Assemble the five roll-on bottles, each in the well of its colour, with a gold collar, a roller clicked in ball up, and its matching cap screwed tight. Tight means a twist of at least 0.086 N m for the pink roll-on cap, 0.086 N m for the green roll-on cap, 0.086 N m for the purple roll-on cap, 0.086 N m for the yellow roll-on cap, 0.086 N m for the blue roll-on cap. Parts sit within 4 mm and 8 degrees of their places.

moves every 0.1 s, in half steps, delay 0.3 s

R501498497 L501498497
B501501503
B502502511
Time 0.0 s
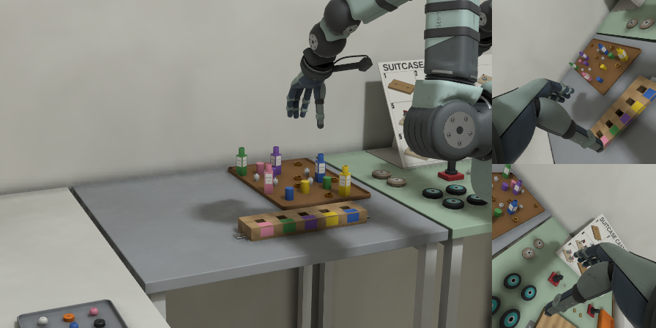C517 R621595721500600499466501594081t513490603i518589604m503589605r489590602e654518636 L532599659499600500533500406081t513510603i518411604m503411605r489410602e586513602

B504505522
B505508534
R497500499 B507510545
B509512555
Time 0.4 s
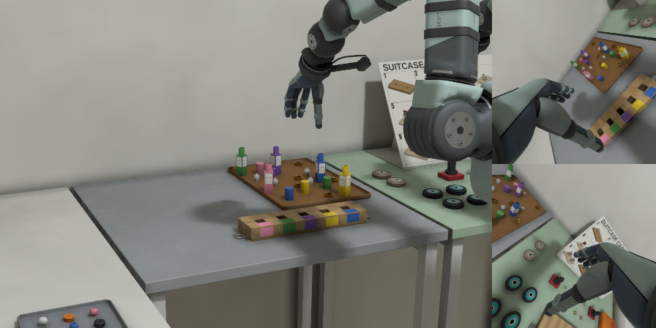C517 R618595721500600499464501593081t513490603i518589604m503589605r489590602e653518637 L530598657499600499535500406081t513510603i518411604m503411605r489410602e585513601

B510515562
B511517569
B511518575
B512518579
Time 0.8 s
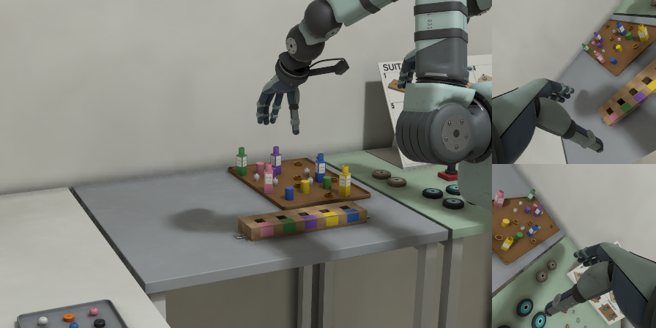C517 R593595718500600499451501587081t513490603i518589604m503589605r489590602e641518640 L515598643499600499548500412081t513510603i518411604m503411605r489410602e578513596

B512519581
B513519582
B512519580
B512518578
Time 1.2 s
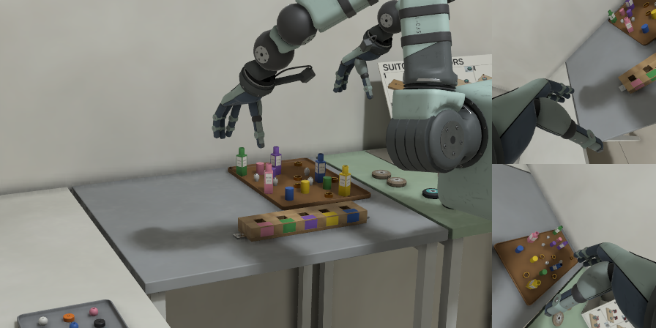C517 R555595707501600499433501574081t513490603i518589604m503589605r489590602e620518641 L496598616500600499566500425081t513510603i518411604m503411605r489410602e568513585

B511517573
B511515568
B510514561
B508512551
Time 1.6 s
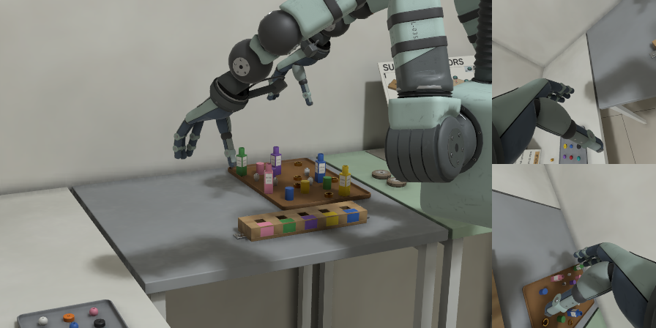C517 R519595687501600500418501557081t513490603i518589604m503589605r489590602e597518637 L482599585500600499582500442081t513510603i518411604m503411605r489410602e560513570

L503498503 B506510541
B505507531
B503504519
B501502508
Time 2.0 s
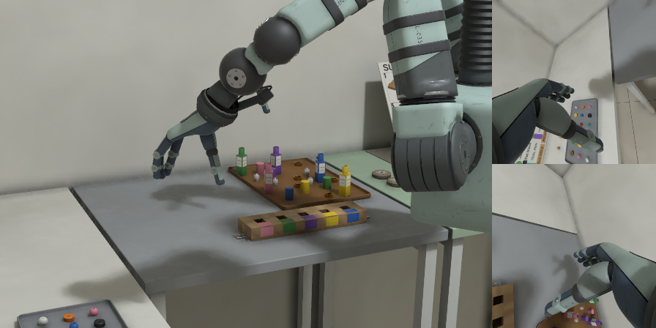C517 R497595667501600500409501542081t513490603i518589604m503589605r489590602e581518631 L477599560500600499590500457081t513510603i518411604m503411605r489410602e557513558

hold
hold
hold
hold
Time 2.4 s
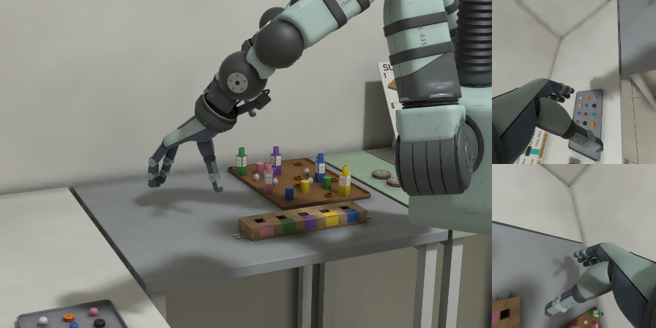C517 R491595660501600500407501538081t513490603i518589604m503589605r489590602e576518628 L477599553500600499592500461081t513510603i518411604m503411605r489410602e556513554

hold
Rr500499500
Ri501500500m501500500r500483501
Ri502500500r501456489
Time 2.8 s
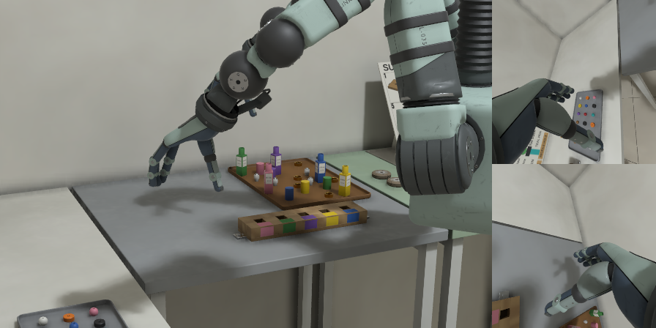C517 R491595660501600500408501538081t513490603i518589604m503589605r489590602e576518628 L477598553500600499592500461081t513510603i518411604m503411605r489410602e556513554

Rm502500500r502446464
Rr502462455
Rr501485464
hold
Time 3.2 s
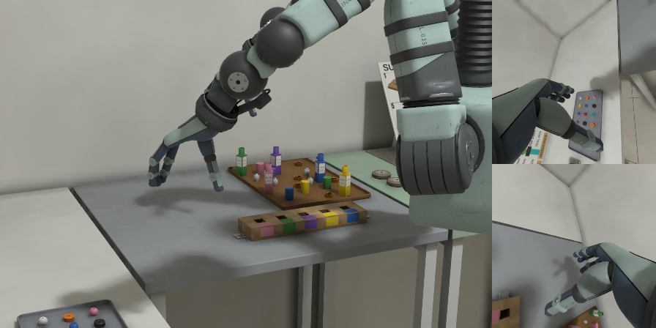C517 R491595660501600500408501538081t513490603i519589604m504589605r490560599e576518628 L477598553500600499592500461081t513510603i518411604m503411605r489410602e556513554

Rr500500494
R503500501t500501500i500496501m500498500
R507508508500498500500t500505501i500492501m500495500e499500517
R515520518500496500500t500508501i500489501m500492500e501498534
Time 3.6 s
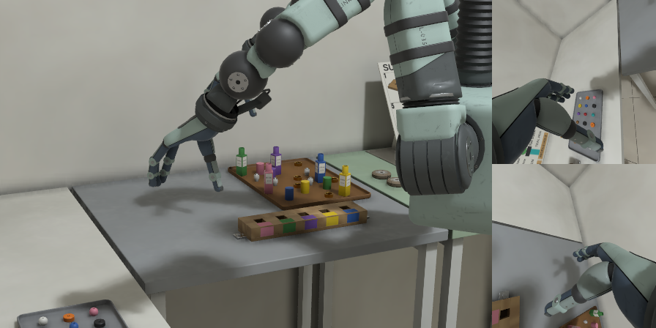C517 R491595660501600500408501538081t513489603i520589604m505589605r491533557e576518628 L477598553500600499592500461081t513510603i518411604m503411605r489410602e556513554

R529526541500490500500t500510501i500489500m500490500e504496549
R543526566500484500500t500511500i500490500m500489500e509496558
R554522585500480500500t500511500i500489500m500488500e511496564
R561518591500480500500t500512500i500489500m500488500e516500571
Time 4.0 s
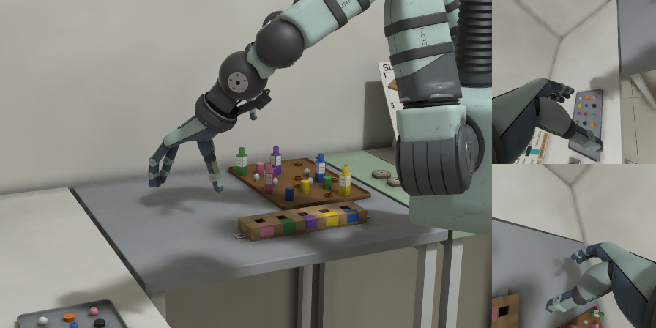C517 R493598663501600500407501536074t513495604i520579606m505583605r491534555e576518631 L477599553500600499592500461081t513510603i518411604m503411605r489410602e556513554

R561514591500480500500t500512500i500489500m500488500e522502577
R561514591500478500500t500511500i500496500m500493500e524508583
R561514591500478500500t500504500i500496500m500495500
R561514591500478500500t500503500m500496500
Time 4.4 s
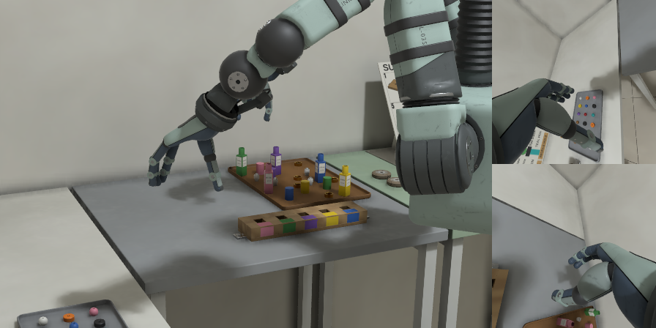C517 R504603680501600500403501522047t513508604i520566605m505569605r491534555e579517644 L477598553500600499592500461081t513510603i518411604m503411605r489410602e556513554

R561516591500478500500i500497500m500498500
R559516592500478500500t500511498i500494499m500494499r500500498
R558518590500478500500t500502500i501500500m500499500r500500501
R560522589502478499500i500502500r500500501
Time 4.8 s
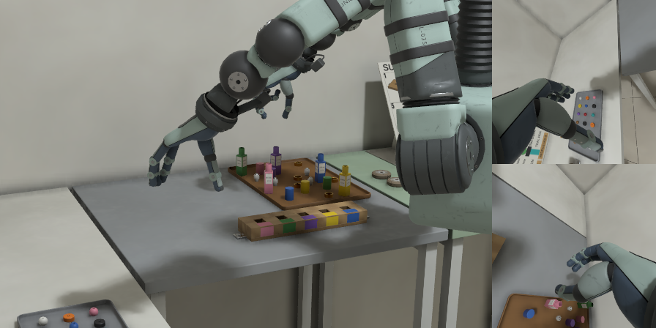C517 R517606699500600500400501506034t513516605i520561605m505562605r491534555e586519660 L477598553500600499592500461081t513510603i518411604m503411605r489410602e556513554

R559526588502478499500
R556530584500478500500
R554536583500480500500
R553544581500482500500t500499500
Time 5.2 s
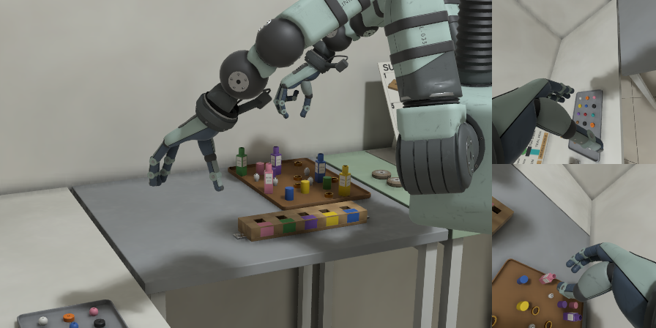C517 R529611719501600500400501490029t513519604i520560605m505560605r491533556e591526676 L477598553500600499592500461081t513510603i518411604m503411605r489410602e556513554

R549556574500482500500
R543566564500484500500
R532570544502488499500
R520566527
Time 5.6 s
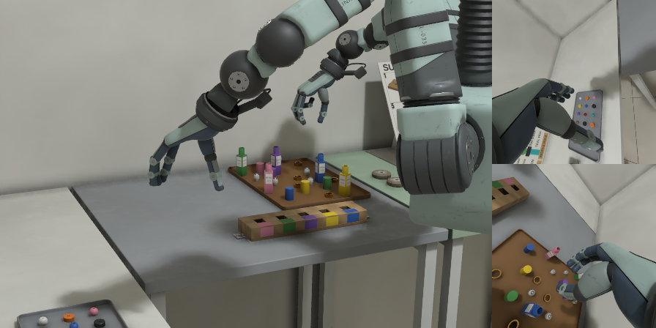C517 R540619737500600500403500476031t513518604i520561605m505561605r491534556e596539691 L477598553500600499592500461081t513510603i518411604m503411605r489410602e556513554

R510548511500498500500
R504530501
R501512497
hold
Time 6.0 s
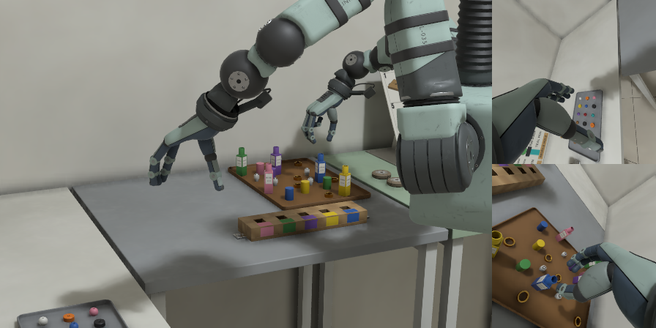C517 R546634746501600500405501468031t513518604i520561605m505561605r491534556e598555701 L477598554500600499592500461081t513510603i518411604m503411605r489410602e556513554

R501498497
hold
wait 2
R501496496
R500494494
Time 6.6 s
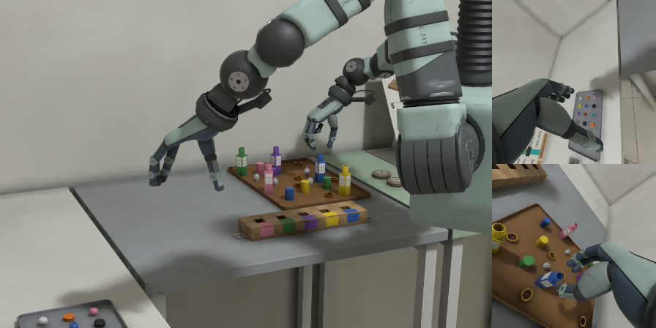C517 R546637746501600500405500468031t513518604i520561605m505561605r491534556e598558703 L477598553500600499592500461081t513510603i518411604m503411605r489410602e556513554

hold
hold
hold
R503512497502496499500
R503528497502494499500
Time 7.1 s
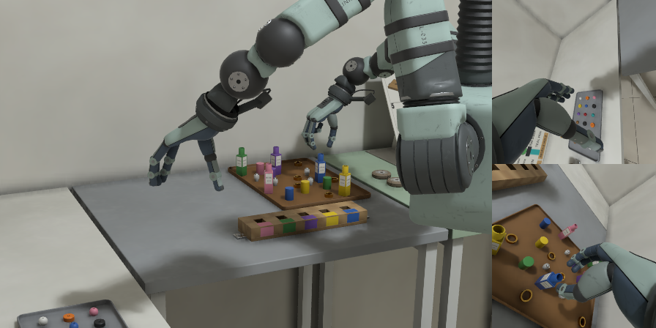C517 R546636745501600500405500468031t513518604i520561605m505561605r491534556e598557702 L477598553500600499592500461081t513510603i518411604m503411605r489410602e556513554

R501544497
R501550497
R501540497
R501522496t500502500i500498500m500498500
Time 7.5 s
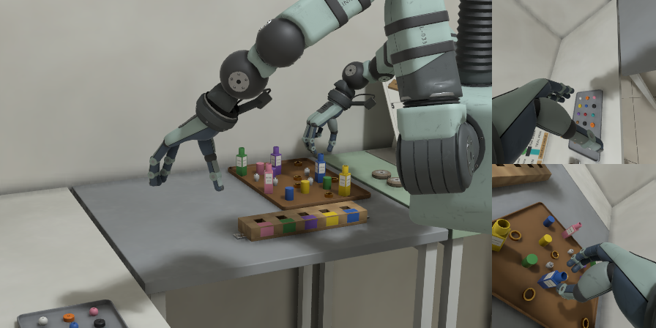C517 R547640745501600500406501466031t513518604i520561605m505561605r491534556e598559703 L477598553500600499592500461081t513510603i518411604m503411605r489410602e556513554

R501506496t500505500i500495500m500495500
R501500496500502500500
Rt500505500i500495500m500495500
R501498497500502500500t500504500i500495500m500495500
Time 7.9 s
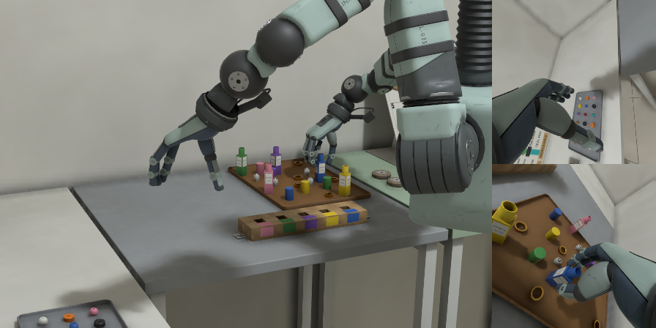C517 R546648745501600500406501466030t513518604i520561605m505560605r491534556e596565704 L477598553500600499592500461081t513510603i518411604m503411605r489410602e556513554

Rt500504500i500495500m500495500
Rt500504500i500495500m500495500
R501494497t500503499i500499499m500499499
R501492497t501509497i500497498m500497498r500500498
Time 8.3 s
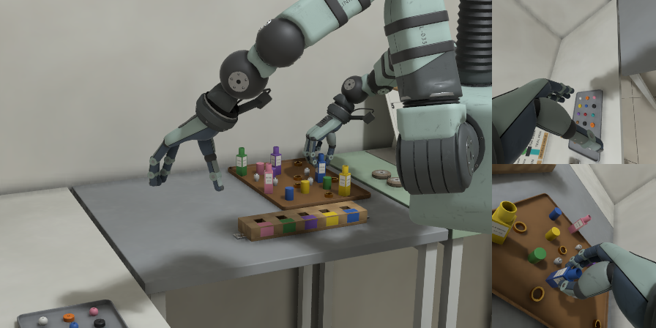C517 R546648745501600500406501467018t513523605i520555606m505554605r491534556e596565704 L477598553500600499592500461081t513510603i518411604m503411605r489410602e556513554

R501486497t501514495i499495498m500495497
R503480497t501514495i499494498m500494497r500500497
R502468495t501513496i499493498m499493497
R501460496r500500498
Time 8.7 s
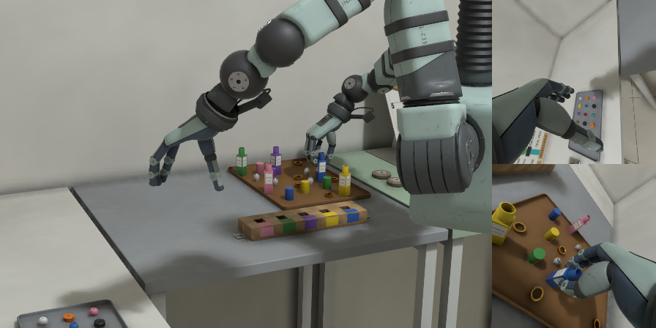C517 R546647745501600500406501467017t513524604i520554605m505553605r491534555e596564704 L477598553500600499592500461081t513510603i518411604m503411605r489410602e556513554

R499464496r500500498
R501478497r500500498
R501490497
Rr500500498
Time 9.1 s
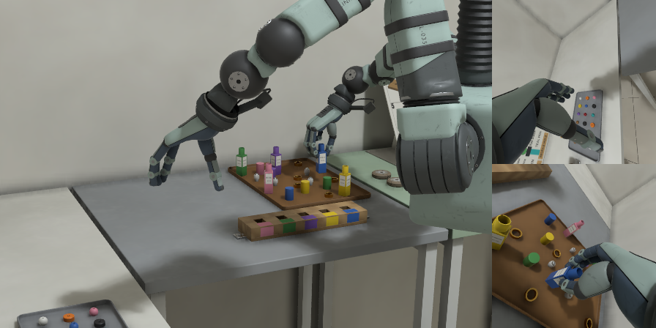C517 R546641745501600500406501467015t513525604i520554605m505553605r491534552e597560703 L477598553500600499592500461081t513510603i518411604m503411605r489410602e556513554

R501496497
hold
R502496495r500501498
R502488489
R504478475500498500500
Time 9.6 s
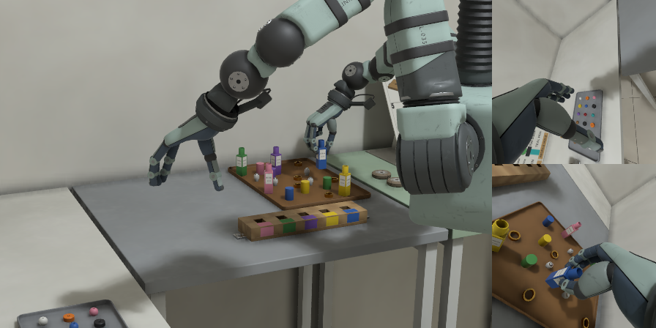C517 R546639745501600500406501467015t513525604i520554605m505553605r491534550e597559703 L477598553500600499592500461081t513510603i518411604m503411605r489410602e556513554

R507474445500496500500e502444476
R512476416500496500500r500501499e498426463
R516480397500494500500
R518484390500494500500
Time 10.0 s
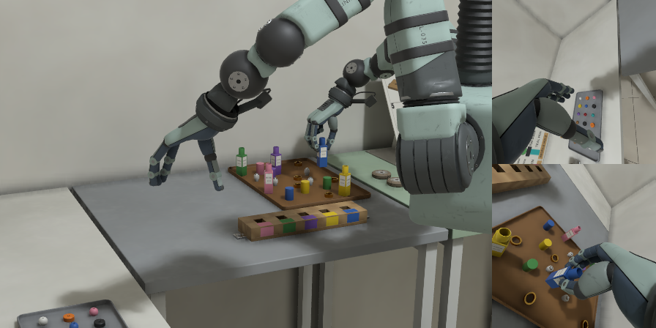C517 R547637742501600500406501466015t513525604i520554605m505553605r491535548e597556702 L477598554500600499592500461081t513510603i518411604m503411605r489410602e556513554

R517490389500494500500
R517496389500494500500
R517500389500494500500
R517500389498494501500
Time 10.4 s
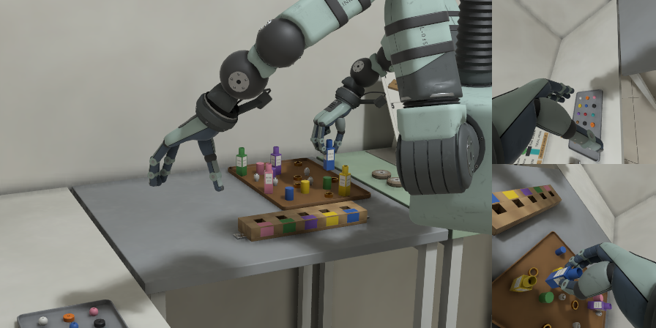C517 R549633721501600501407501463015t513525604i520554605m505553605r491536547e596540692 L477598553500600499592500461081t513510603i518411604m503411605r489410602e556513554

R517504389497494499500
R516508391499492498500
R513514407500494500500
R511516427500496500500
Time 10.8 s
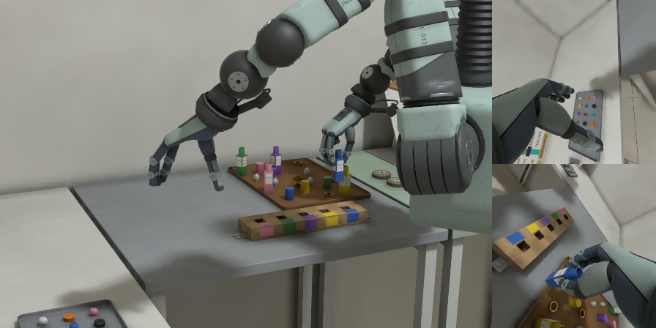C517 R553633698500600500409500459015t513525604i520554605m505553605r491536547e592529681 L477598553500600499592500461081t513510603i518411604m503411605r489410602e556513554

R508518455
R504516475
R502508489498498501500
hold
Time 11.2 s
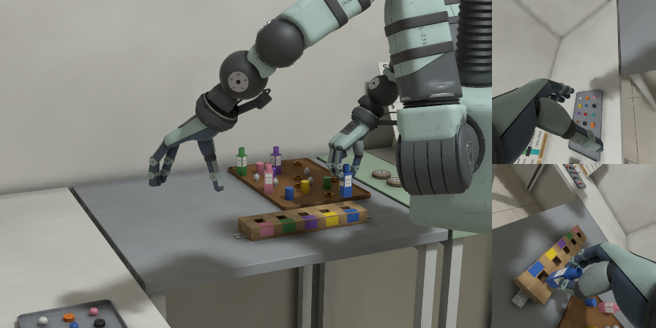C517 R555636680501600501410501456015t513525604i520554605m505553605r491536547e589526675 L477598553500600499592500461081t513510603i518411604m503411605r489410602e556513554

R502498499
Rt500512497r500501500
hold
hold
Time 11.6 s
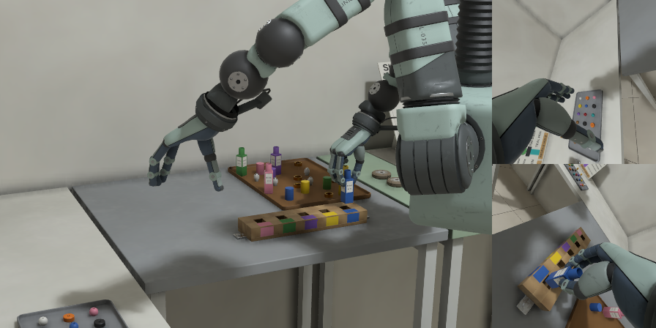C517 R555638678501600500411501455015t513525604i520554605m505553605r491536547e588527676 L477598553500600499592500461081t513510603i518411604m503411605r489410602e556513554

R502500499
hold
R502500499
hold
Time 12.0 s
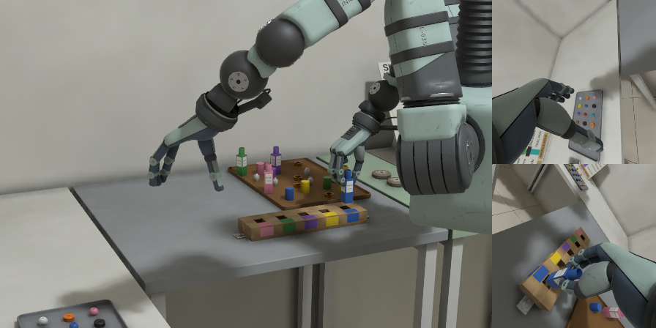C517 R555638678501600500411501455016t512525604i520553605m505553605r491536547e588527676 L477598553500600499592500461081t513510603i518411604m503411605r489410602e556513554

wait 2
R497510499500504500500
R496520501
R498520501500504500500
R500512500
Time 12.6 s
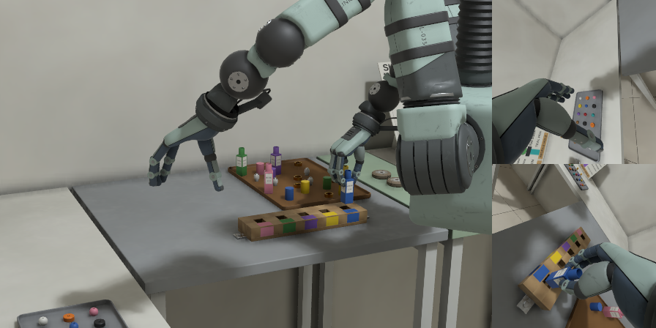C517 R555639679501600500411501455016t512525604i520553605m505553605r491536547e588527676 L477598553500600499592500461081t513510603i518411604m503411605r489410602e556513554

R501510497
R501510497
hold
R501500497
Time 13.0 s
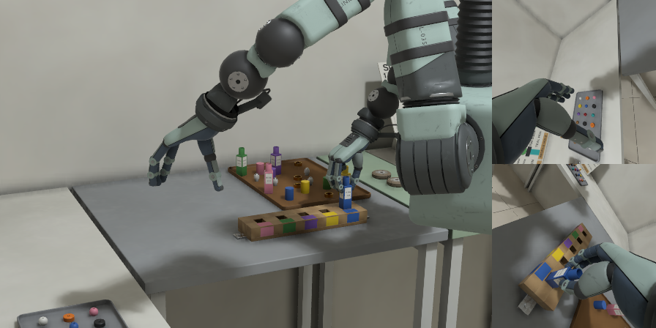C517 R554643679501600500410501457016t512525604i520553605m505553605r491536547e586530679 L477598553500600499592500461081t513510603i518411604m503411605r489410602e556513554

hold
R501498497
hold
R501506497
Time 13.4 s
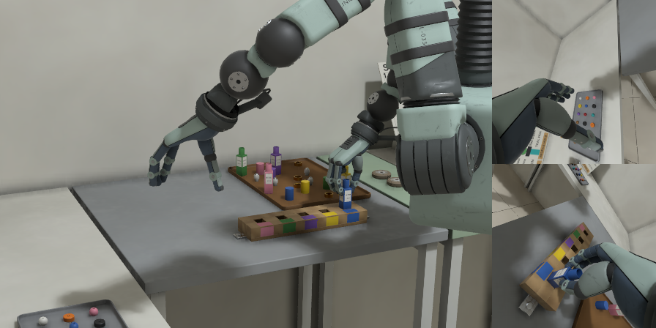C517 R554644679501600500410501457016t512525604i520553605m505553605r491536547e586531680 L477598553500600499592500461081t513510603i518411604m503411605r489410602e556513554

R501512497
R501514497
R500512500
R500508500
R501506497t501510497i499495499m500495498
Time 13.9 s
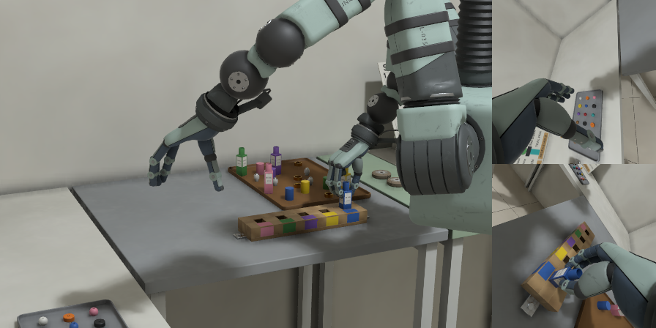C517 R554646679501600500410501457016t512525604i520553605m505553605r491536547e585532681 L477598553500600499592500461081t513510603i518411604m503411605r489410602e556513554

Rt500503499i500498499m500498499
R501502497500504500500t500499500i500501500m500501500
hold
Ri500502500m500501500
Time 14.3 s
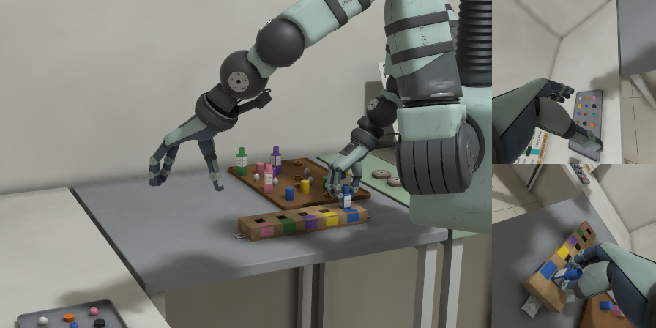C517 R554647679501600500410500457016t512525604i520553605m505553605r491536547e584534683 L477598553500600499592500461081t513510603i518411604m503411605r489410602e556513554

Rt500499500m500501500
R502496499t500497500i500503500m500504500
R502482499t500494500i500506500m500507500r500499502
R501468497r500498505
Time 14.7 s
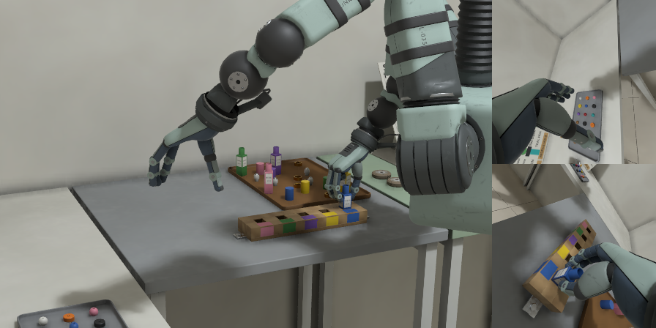C517 R554648679501600500409501459019t512523604i520554605m505554605r491536547e584534683 L477598553500600499592500461081t513510603i518411604m503411605r489410602e556513554

R501456497t501497500r500498506
R503452503502498499500r500498505
R504458524502492499500r500499504
R506470549500484500500
